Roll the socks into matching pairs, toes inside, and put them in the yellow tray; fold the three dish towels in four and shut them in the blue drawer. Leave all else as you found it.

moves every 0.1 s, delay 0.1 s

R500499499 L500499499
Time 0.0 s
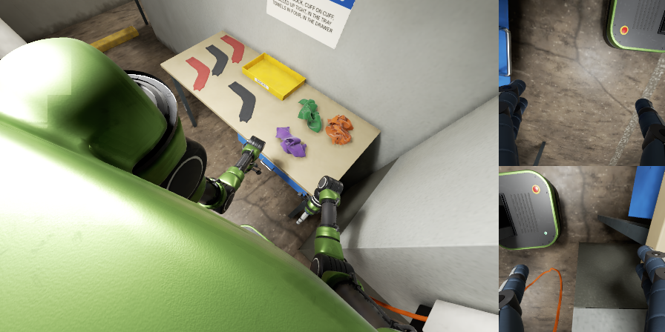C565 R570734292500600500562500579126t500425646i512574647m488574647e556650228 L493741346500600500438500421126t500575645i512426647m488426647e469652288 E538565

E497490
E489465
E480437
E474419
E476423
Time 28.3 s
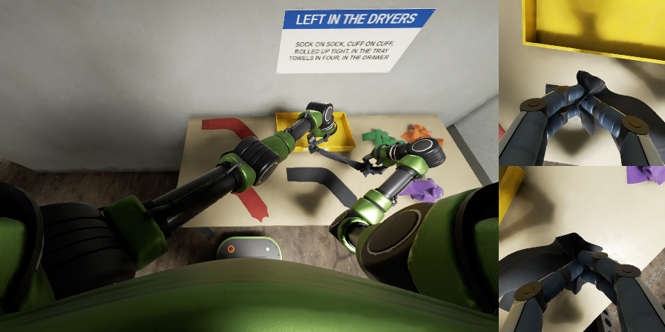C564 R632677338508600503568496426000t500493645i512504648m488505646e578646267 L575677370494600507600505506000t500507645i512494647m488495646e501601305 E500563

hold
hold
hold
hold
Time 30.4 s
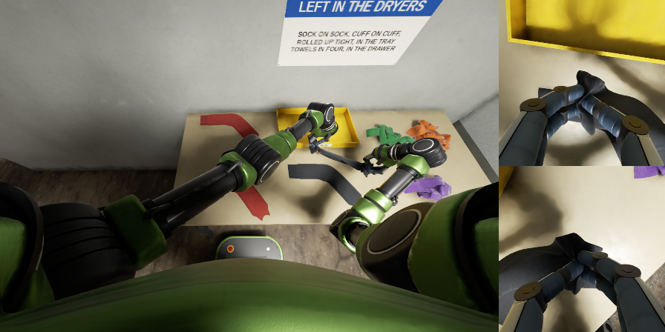C563 R635681338509600502568496426000t500493645i512504648m488505646e581650268 L579681371494600507600505506000t500507645i512494647m488495646e505603305 E500563

hold
hold
hold
hold
R498502497 L496502496
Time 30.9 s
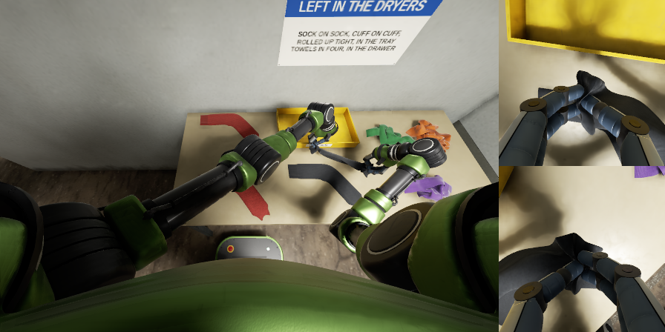C563 R635681339509600502568496426000t500493645i512504648m488505646e581650268 L579681371494600507600505506000t500507645i512494647m488495646e505603306 E500563

R496507495 L494506494
R494512492500499501500 L491512491
R493517490 L490515489501501500500
R492520487 L489519486
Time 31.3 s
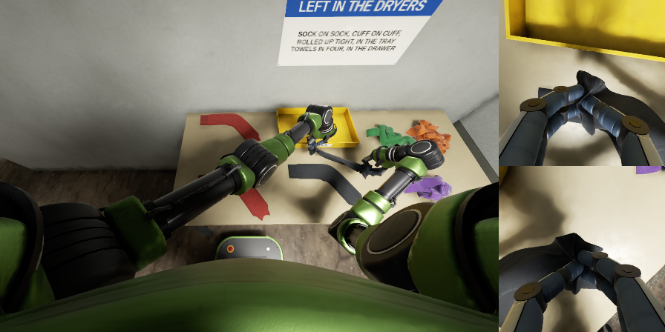C563 R634683337508600502568496427000t500493645i512504648m488505646e580650267 L578683370494600507600505506000t500507645i512494647m488495646e504607304 E500563

R491521486500500500500 L489520484
R490521484 L489520482
R489520483 L489520482
R489520482 L489520482
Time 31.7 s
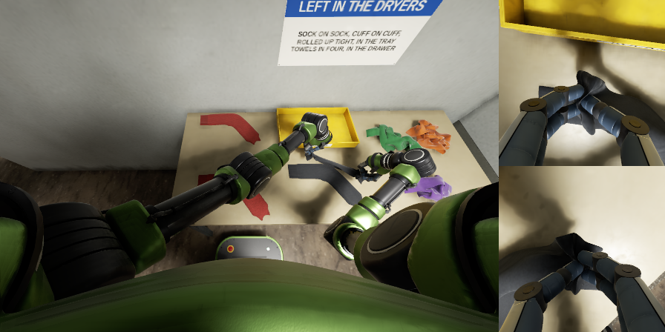C563 R632690333508600502568496427000t500493645i512504648m488505646e576652264 L575689365494600508600505506000t500507645i512494647m488495646e500616300 E500563

R490519482 L489520482
R490519483 L489519483
R491518483 L489518483
R490518483 L490517484
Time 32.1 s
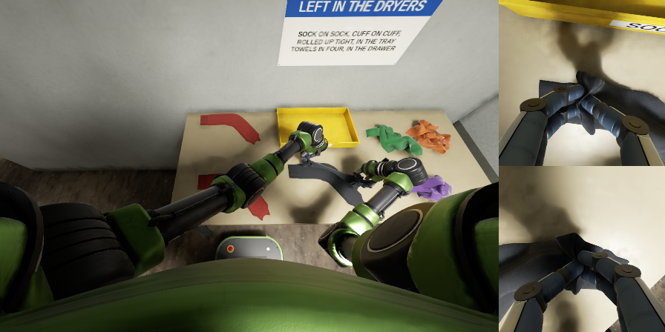C563 R628695331508600502567496426000t500493645i512504648m488505646e570653262 L571695363494600508600505505000t500507645i512494647m488495646e495622299 E500563

R490517483 L490518483
R490517484 L490518484
R491516485 L491517484
R492516487 L492516486
